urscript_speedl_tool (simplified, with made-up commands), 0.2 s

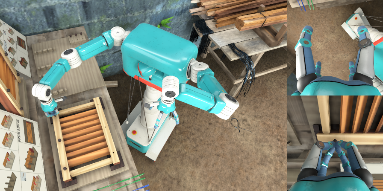R -451 1143 678, 1 100 1, -41 1 -91, 3, tips 0 -9 122, 7 0 121, 0 8 121, -7 0 121. L 148 911 549, 0 100 0, -86 0 52, 126, tips 0 73 123, 73 0 123, 0 -73 123, -73 0 123. Base. Camera 1253, 5 81 58, 100 -6 0

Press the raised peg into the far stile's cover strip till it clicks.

right: speedl(in_tool([0.002, 0.002, 0.044, 0.00, 0.00, 0.00]), a=5)
right: rq_move(255)
right: set_thumb([0.000, 0.000, 0.000])
right: set_index([-0.003, 0.000, 0.003])
right: set_middle([0.000, -0.003, 0.003])
right: set_ring([0.000, 0.000, 0.000])
left: speedl(in_tool([0.000, 0.000, 0.000, 0.00, 0.00, 0.00]), a=5)
left: rq_move(0)
left: set_thumb([0.000, 0.000, 0.000])
left: set_index([0.000, 0.000, 0.000])
left: set_middle([0.000, 0.000, 0.000])
left: set_ring([0.000, 0.000, 0.000])
set_base([0.000, 0.000, 0.00])
